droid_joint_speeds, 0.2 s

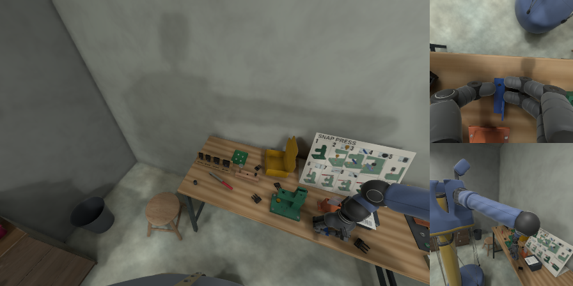R joints 76 69 -116 115 -56 -20 50, 505 -466 3, 0 0 -100, 16 99 0, 14, tips 0 -22 159, 15 14 160, -15 15 160. Torso joints 864. Base. Camera 135 7 883, 70 15 -70, 20 -98 -1

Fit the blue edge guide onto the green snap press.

[0.00, 0.01, 0.00, 0.01, -0.01, 0.00, 0.00, 1.00, 0.000, 0.006, 0.001, 0.000, -0.005, 0.000, 0.000, 0.000, 0.000, 0.000, 0.000, 0.000, 0.00]
